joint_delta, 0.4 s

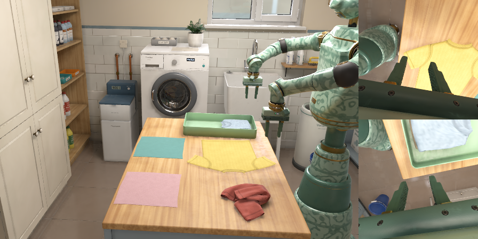R joints 72 57 -91 104 -132 91 -68, 418 -293 184, 0 0 -100, 100 1 0, 44. L joints 88 57 -112 108 102 -79 -14, 403 290 186, 1 -1 -100, 100 0 1, 44. Torso joints 511. Base. Camera 747 1684 778, 5 -93 -36, -100 -6 1

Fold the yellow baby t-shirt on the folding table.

R499503501500502498498500 L501498499502500498505500 B511585499
